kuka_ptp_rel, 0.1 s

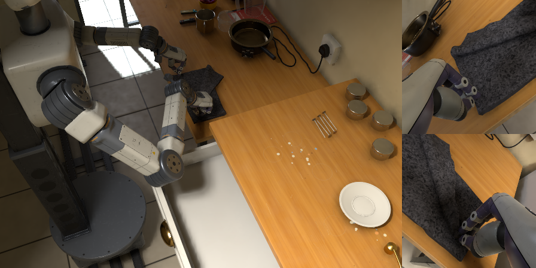R joints 37 23 -69 98 12 -71 59, 516 -19 778, 0 0 -100, 98 19 0, 0, tips 15 35 124, 23 46 124, 6 46 124, -10 43 56, -22 42 51. L joints 9 36 -28 107 20 -62 26, 511 226 779, 1 0 -100, -99 16 -1, 0, tips 16 -47 119, 26 -49 125, 5 -39 119, -10 -42 59, -21 -40 54. Torso joints 727. Camera 134 -984 2004, 22 56 -80, 93 -37 0

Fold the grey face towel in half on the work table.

R: PTP_REL {A1 -0.05, A2 0.00, A3 -0.02, A4 0.04, A5 -0.05, A6 -0.01, A7 0.04}
L: GRIP(0.6)
L: SET_little({little_x -0.2, little_y 0.3, little_z 1.0})
